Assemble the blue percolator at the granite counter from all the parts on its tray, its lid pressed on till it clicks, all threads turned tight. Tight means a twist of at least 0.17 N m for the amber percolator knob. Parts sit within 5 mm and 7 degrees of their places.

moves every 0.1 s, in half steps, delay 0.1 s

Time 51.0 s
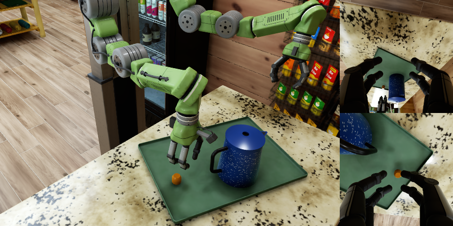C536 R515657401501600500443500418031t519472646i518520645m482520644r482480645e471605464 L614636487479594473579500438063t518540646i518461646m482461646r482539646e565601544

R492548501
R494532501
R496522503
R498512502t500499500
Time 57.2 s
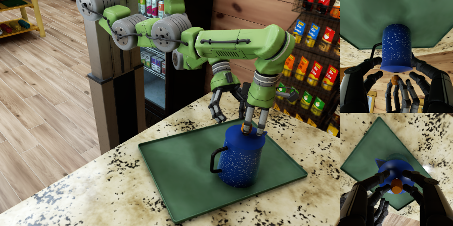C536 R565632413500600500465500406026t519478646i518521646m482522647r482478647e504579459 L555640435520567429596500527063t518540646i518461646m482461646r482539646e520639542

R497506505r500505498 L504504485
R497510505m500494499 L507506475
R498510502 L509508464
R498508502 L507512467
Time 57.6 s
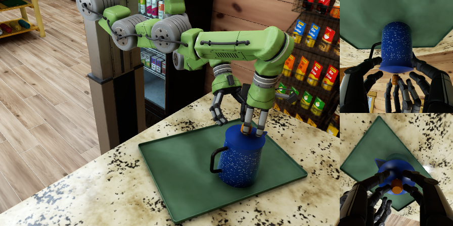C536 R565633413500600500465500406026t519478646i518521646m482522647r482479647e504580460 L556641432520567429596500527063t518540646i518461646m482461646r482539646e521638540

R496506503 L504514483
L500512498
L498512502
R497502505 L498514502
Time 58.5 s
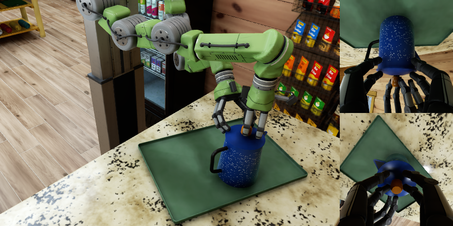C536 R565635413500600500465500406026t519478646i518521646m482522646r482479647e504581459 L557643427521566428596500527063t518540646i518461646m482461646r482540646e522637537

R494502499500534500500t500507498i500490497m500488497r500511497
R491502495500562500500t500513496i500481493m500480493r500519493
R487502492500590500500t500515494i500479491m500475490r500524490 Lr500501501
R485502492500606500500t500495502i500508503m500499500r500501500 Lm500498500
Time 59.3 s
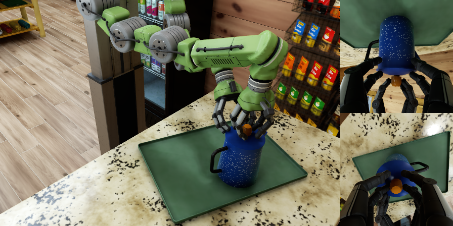C536 R561635410500600499400500495023t519480646i518519647m482522647r482477647e502588458 L557643427521566428596499527063t518540646i518461646m482460647r482540647e522637537

R481502507500610500500m500498500r500504500
R483502510502608500500m500497500r500505500
R484502512502608502500
R486502514500610502500r500506499e495510507 Lr500502501e500500498
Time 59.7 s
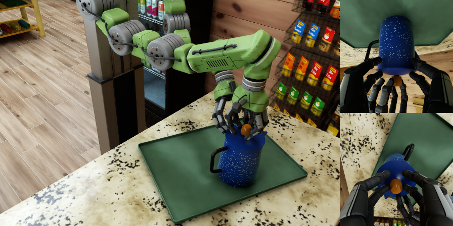C536 R558635411501600500428501570024t519480647i518520647m482521647r482477648e500595458 L557643427521566428596499527063t518540646i518461646m482460646r482540647e522637537

R490502516500610502500r500507498e493500511 Le502502498
R492502517500610500500e494492513 Le502504498
R497502519500608500500m500497499r500507498e498494512
R499502518502608502500r500507498e499494510 Lm500499501e502500500
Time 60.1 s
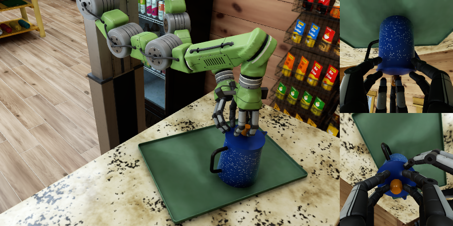C536 R556635415500600499504501600024t519480647i518520647m482521647r482478647e499596461 L557643427521566428596499527063t518540646i518461646m482460646r482539647e522637537

R503502518502608500500e505496507
R506502515500608500500r500508498e507498505 Lr500503501
R508502515500610500500m500495498e508500501
R512502512502610500500e510496501
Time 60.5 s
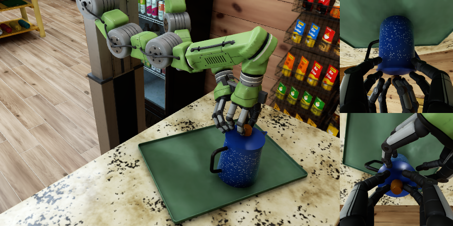C536 R558635418500600499576501565024t519480647i518520647m482523647r482479647e499595463 L557643427521566427596499527063t518540646i518461646m482460647r482540647e522637537

R514502510502610500500e514496498 Le502500498
R515500506502608500500m500493498 Lm500498500
R516500502500608500500m500492498 Lr500503500
R516502498500608500500m500491498
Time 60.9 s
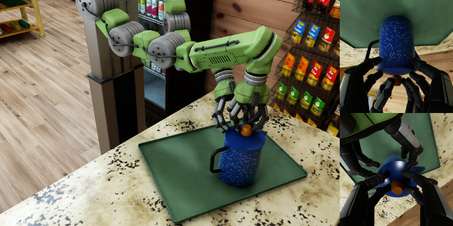C536 R561635419500600500599500488024t519480647i518520647m482524647r482481646e501595463 L557643427521566428596499527063t518540646i518461646m482460647r482540647e522637537

R514500496500610500500m500490498r500505499
R511500492500610500500m500490498
R508500489500610498500m500489498
R504500487500596498500t500494500i500506500m500495498r500498499 Lm500498500
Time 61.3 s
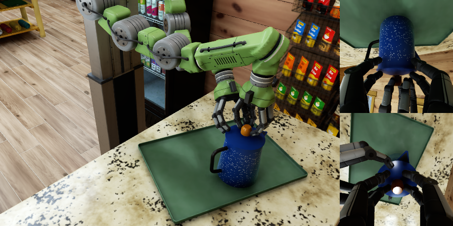C536 R564635417499600500558501419024t519480647i518520647m482523647r482480647e505595461 L557643427521566427596499527063t518540646i518461646m482460647r482540646e522637537

R501500490500574498500t500491500i500508500m500499498r500494499
R499500494500548500500m500500498r500493499 Lm500498500
R498500498500520500500t500496500m500501498r500493500
Rm500501499
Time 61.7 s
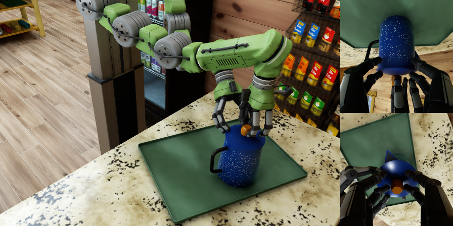C536 R565635415499600500514500401040t519472647i518527647m482524646r482475646e506594460 L557643427521566428596499527063t518540646i518461646m482460646r482540646e522637537

Rm500502500 Lr500503501
Rm500503501
Rm500504502
Rm500503501
R500500502
hold
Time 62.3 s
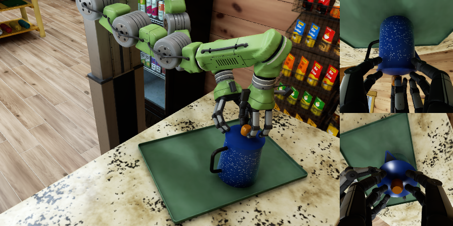C536 R565635415500600500514500401041t519471647i518528647m482528647r482472646e505594459 L557643427521566428596499527063t518540646i518461646m482460646r482540646e522637537

hold
hold
R497496505500478500500
R495494509500450500500
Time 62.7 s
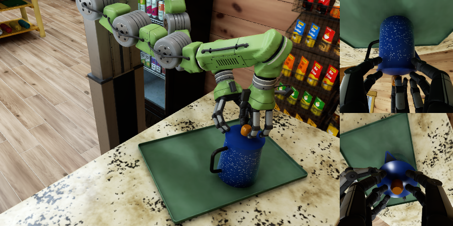C536 R565636415500600500516500401041t519471647i518528647m482528646r482472646e506593459 L557643427521566428596499527063t518540646i518461646m482460646r482540646e522637537

R494496513500420500500
R492498515500398500500 Lm500499501
R488500516500390500500
R484498512500386500500 Lr500503501
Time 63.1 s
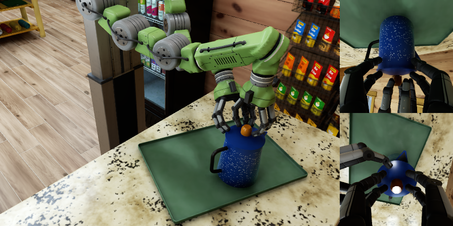C536 R564635418500600500572500430041t519471647i518528647m482528646r482472646e505595461 L557643427521566428596499527063t518540646i518461646m482460647r482540646e522637537

R481498509500386502500
R480500505500388502500e487486506 Le502502500
R482500501500386502500
R483498496500386500500
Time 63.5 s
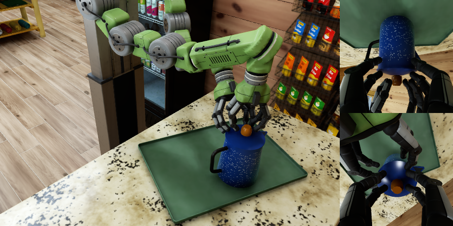C536 R560635419500600500600500509041t519471647i518528647m482528646r482472646e502596463 L557643427521566428596499527063t518540646i518461646m482460647r482540647e522638537

R485498494500388500500
R485500492500388502500
R488500488500386502500
R492498485500388500500 Lm500499500
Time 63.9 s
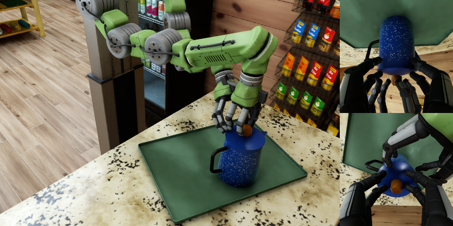C536 R557635417500600500558500581041t519471647i518528647m482528646r482472646e498592463 L557643427521566428596499527063t518540646i518461646m482460647r482540647e522638537

R496498484500388500500
R498498484500388500500 Lr500502501
R502498486500388500500
R506498485498388500500e505486489
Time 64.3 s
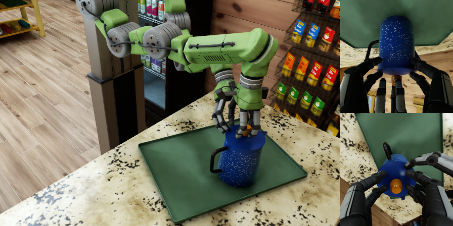C536 R556635413500600500477500597041t519471647i518528647m482528646r482472646e498587461 L557643427521566428596499527063t518540646i518461646m482460647r482540647e522638537

R508500487498388500500e510498488 Lm500499500e502496500
R511500490500388500500e512498486
R515498492500386500500e513488490
R516502496500386500500e511488492
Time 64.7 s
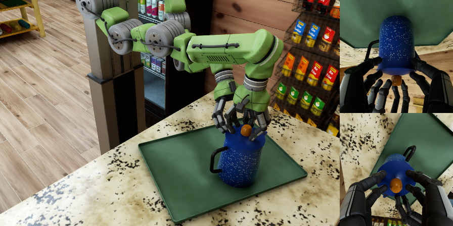C536 R559635411500600500412500547041t519471647i518528647m482528646r482472646e499584459 L557643427521566428596499527063t518540646i518461646m482460647r482540647e522637537

R516496500500388498500e511488494
R517498504500388500500e512492498 Le502496500
R515500508500388500500e512496498
R514502510500388498500t500503500i500497500m500498500r500502501e512498502
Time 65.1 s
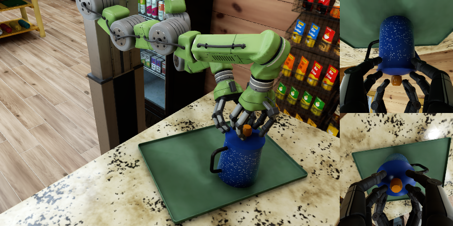C536 R562634410500600500407500464041t519471647i518528647m482528646r482472646e502582458 L557643427521566428596499527063t518540646i518461646m482460647r482540647e522638537

R512502512500388498500t500505500i500494500m500495500r500504501e507500503
R510500513500392500500e507492505
R504502514500410500500t500505500i500494500m500495500r500505500 Lr500503500
R502500512500436500500t500504500m500495500r500505500e501502504
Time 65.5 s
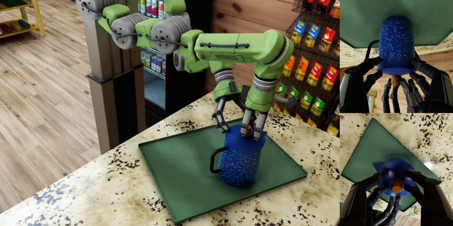C536 R565635413500600500463500407031t519476647i518523647m482524646r482475647e504581459 L557643427521566428596499527063t518540646i518461646m482460647r482540647e522637537

R499500506500466500500t500508498i500488496m500489497r500513496e500506502
R500498502500488500500t500517493i500474489m500474490r500526489
Rt500522490i500468484m500467484r500533484
R498498502t500495502i500509503m500499500r500501500 Lr500502501
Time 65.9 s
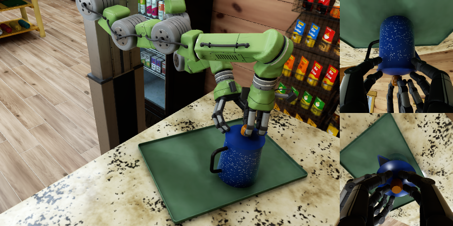C536 R565635414500600500485500401001t519489643i518506641m482521646r482479646e504581460 L557643427521566428596499527063t518540646i518461646m482460647r482541646e522638537

Rm500500501
Rr500501501
R498500502500504500500m500498500
R498500498500524500500r500503500 Lm500500499
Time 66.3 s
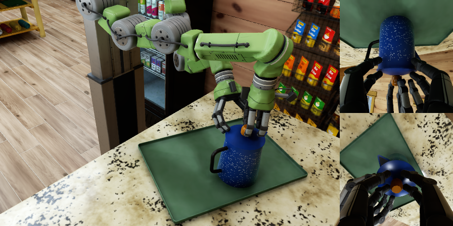C536 R565635414500600500484500401022t519481646i518519646m482522647r482478647e504581460 L557643427521566428596499527063t518540646i518461646m482460647r482540647e522638537

R497500494500550500500m500497499 Lr500502501
R493500491500578500500m500496499r500504499
R490500489500600500500 Lm500500501
R486500490500612500500m500496499 Lm500500501
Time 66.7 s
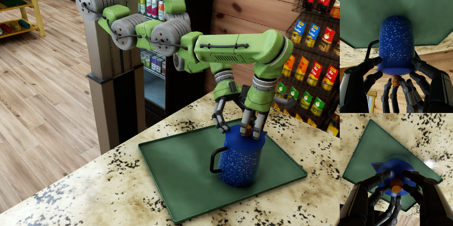C536 R564635412500600500442500418024t519480646i518520646m482522647r482478647e504583459 L557643427521566428596499527063t518540646i518461646m482460646r482540647e522638537

R485500492500614500500
R483500494500612500500m500495499r500505498
R482500499500612500500
R480500503500612500500
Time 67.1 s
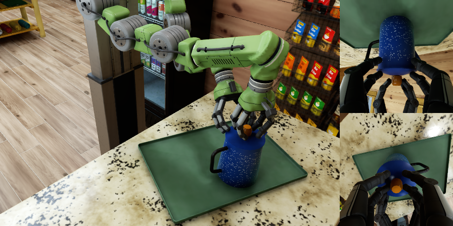C536 R561635410500600500401500490024t519480646i518520646m482522647r482478647e503588457 L557643427521566428596499527063t518540646i518461646m482460646r482540647e522638537

R480500505500614500500m500495499r500506498
R483500508500612502500m500495499r500507498
R486500512500612502500 Lr500502500
R488500514500612500500r500508497e495512509 Le502502500
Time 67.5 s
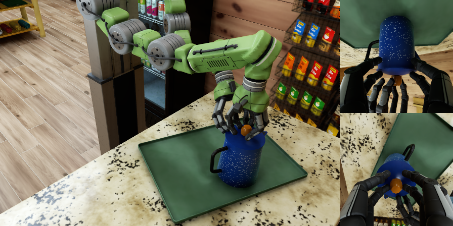C536 R558635411500600500427500569024t519480646i518520646m482521647r482477647e501595458 L557643427521566428596499527063t518540646i518461646m482460647r482540647e522638537

R490500516500612500500e492496511 Le502504498
R492500517500612502500
R497500519500612502500m500494498r500508498
R501500518500614500500r500509498
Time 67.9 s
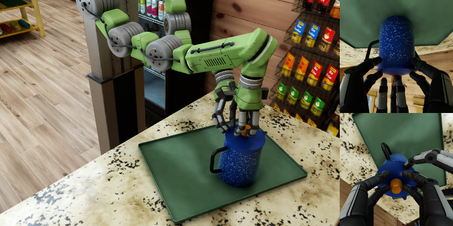C536 R557635415500600499504501600024t519480646i518520646m482521647r482478647e499597460 L557643427521566428596499527063t518540646i518461646m482460646r482540646e522638537

R503500518502612500500
R506500515502612500500r500509498
R510500515500612500500m500493498 Lr500502501
R512500512500612500500m500492498
